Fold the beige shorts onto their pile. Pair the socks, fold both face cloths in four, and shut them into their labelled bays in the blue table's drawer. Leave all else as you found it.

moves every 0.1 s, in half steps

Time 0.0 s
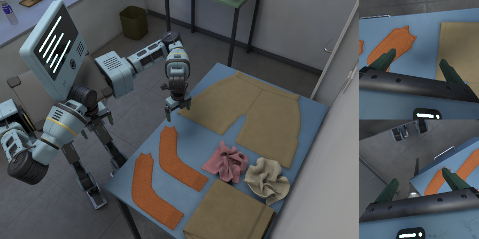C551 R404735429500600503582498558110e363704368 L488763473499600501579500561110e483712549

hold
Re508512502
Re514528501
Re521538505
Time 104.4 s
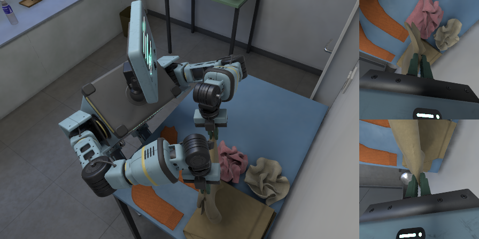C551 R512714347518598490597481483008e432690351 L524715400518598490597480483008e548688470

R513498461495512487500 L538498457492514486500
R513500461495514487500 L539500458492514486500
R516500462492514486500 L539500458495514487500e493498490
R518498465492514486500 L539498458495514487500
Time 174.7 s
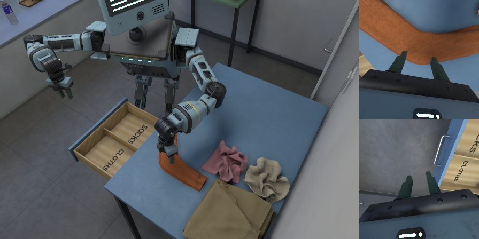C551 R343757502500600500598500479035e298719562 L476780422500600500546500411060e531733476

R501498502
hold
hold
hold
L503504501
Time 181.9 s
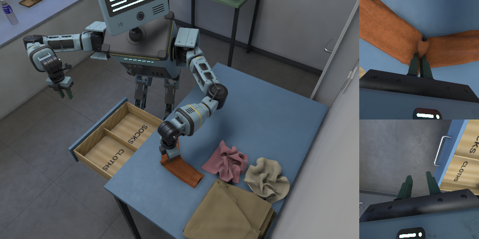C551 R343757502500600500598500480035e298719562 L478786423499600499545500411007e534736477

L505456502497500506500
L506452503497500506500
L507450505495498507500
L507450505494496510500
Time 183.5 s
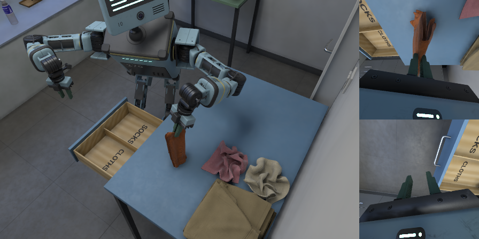C551 R343757502500600500598500479035e298719562 L485745430469592478558500418007e554726489

L494460522497490506500
L490464519496490505500e509482509
L491470516497492504500
L493478513499494503500
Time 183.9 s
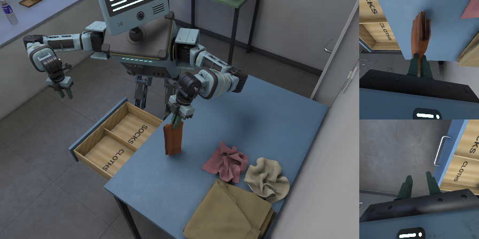C551 R343757502500600500598500480035e298719562 L483737434467590473564500423007e556723491

L497490506
hold
L500500500
hold
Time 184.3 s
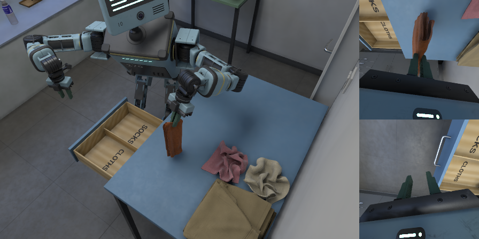C551 R343757502500600500598500480035e298719562 L483736435467590472565500424007e556722491

L500500500498500501500
hold
hold
hold
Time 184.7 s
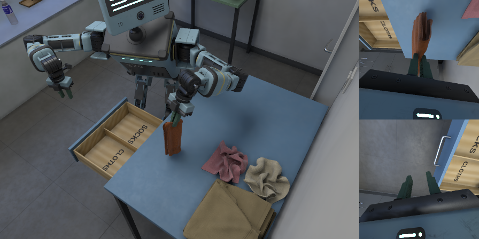C551 R343757502500600500598500480035e298719562 L483736435467590472565500424007e556723491

hold
hold
hold
hold
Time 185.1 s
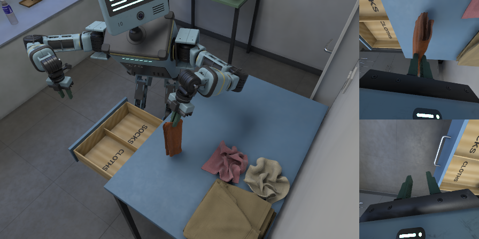C551 R343757502500600500598500480035e298719562 L483736435467590472565500424007e556723491

hold
hold
hold
hold
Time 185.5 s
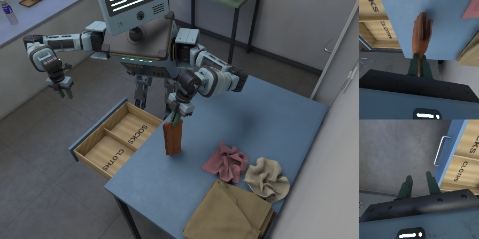C551 R343757502500600500598500480035e298719562 L483736435467590472565500424007e556723491

hold
L498500501
L491500509500498500500
L482498521500496500500
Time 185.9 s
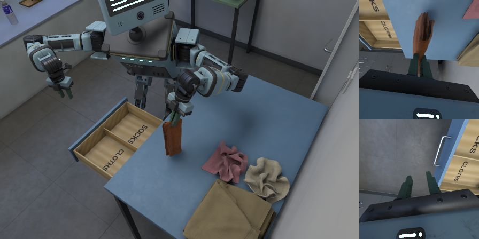C551 R343757502500600500598500480035e298719562 L482736436467590472565500424007e556723491

L472498533500494500500
L466500541500492500500
L460500549500490500500
L455500552500490500500
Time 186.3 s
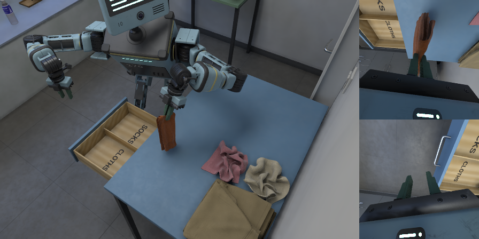C551 R343757502500600500598500480035e298719562 L474736446469590469570500429007e555722490

L453500553500490500500
L455500552500490500500
L455500552501490502500
L454500550501490502500e473482483
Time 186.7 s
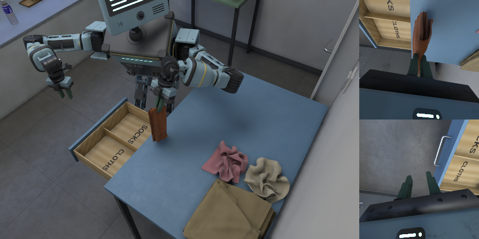C551 R343757502500600500598500480035e298719562 L464736457471590467575500434007e550720486

L452504551500492500500e470482482
L452508553500492500500e466484480
L450520554500492500500
L449526553500490500500
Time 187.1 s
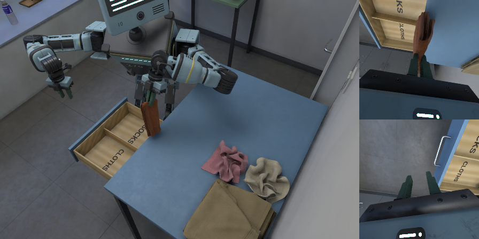C551 R343757502500600500598500480035e298719562 L454739468473590464579499439007e542716482

L459538542500492500500
L472540529501492502500
L487544514
L496548505502498499500
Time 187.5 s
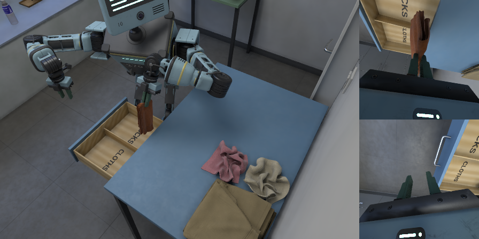C551 R343757502500600500598500480035e298719562 L449748474475590464582500443007e535719478

L500554500
L499558498502500499500
L501562497502500499500e505530502
L502566499502500499500e508532502
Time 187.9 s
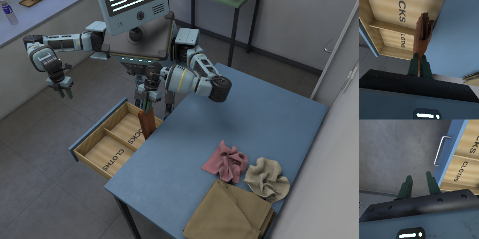C551 R343757502500600500598500480035e298719562 L449761473476590465582500443007e536725478

L500564500502500499500e505532502
L500562500502500499500
L500556500502500499500
L500552500502500499500
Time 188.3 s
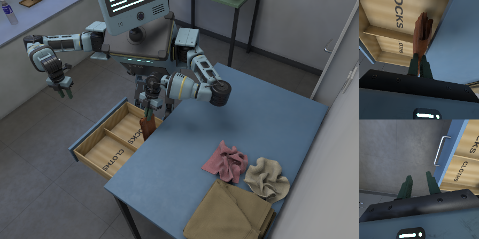C551 R343757502500600500598500479035e298719562 L448774474476591466582500443007e537732479

L497546504502502495500
L490540507502504492500
L483536511502504492500
L480534513502502492500
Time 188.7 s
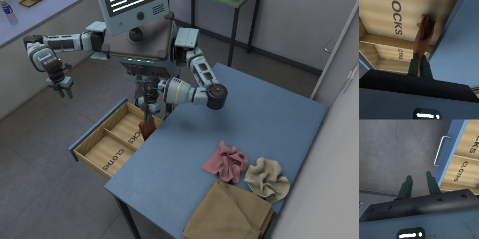C551 R343757502500600500598500480035e298719562 L446782475480593468580497440007e533737477

L478534514504504491500
L476532515504506491500
L476530515504506491500
L477532517503508489500e456506490
